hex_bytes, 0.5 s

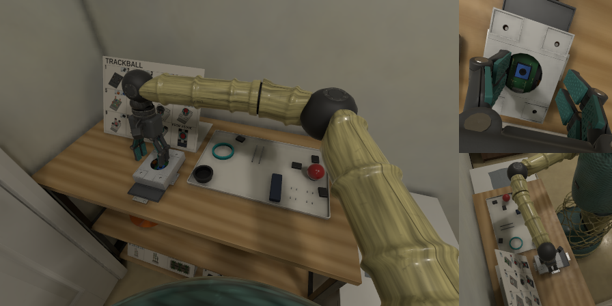R -256 499 491, -6 98 -18, -96 0 29, 74. Base. Camera 1369, 0 70 71, 100 0 0

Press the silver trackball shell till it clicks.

7C07338F280E5CA80B578800800800
